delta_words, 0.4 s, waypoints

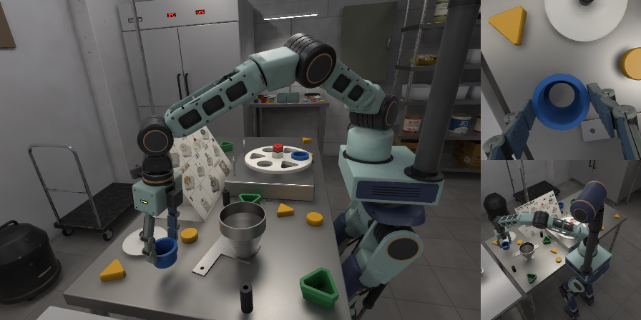R -212 411 489, -14 99 5, 36 1 93, 71. Base. Camera 502, -2 38 92, 100 6 0

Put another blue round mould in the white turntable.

R right 55 up 26 away 74 ccw 1 close 10 B500500500
